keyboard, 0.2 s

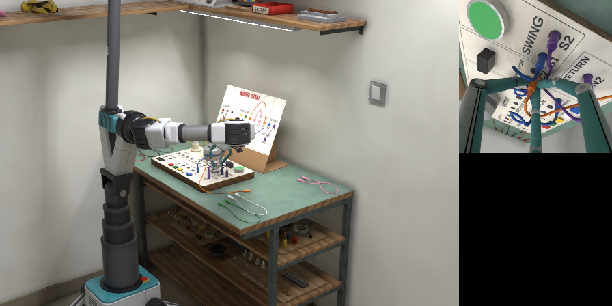R -64 1050 2717, -25 88 41, -84 1 -54, 6, tips 0 -13 199, 2 6 198, -6 5 198. Base. Camera 1935, 0 34 94, 100 0 0

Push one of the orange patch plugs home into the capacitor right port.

> d2 f2 w2
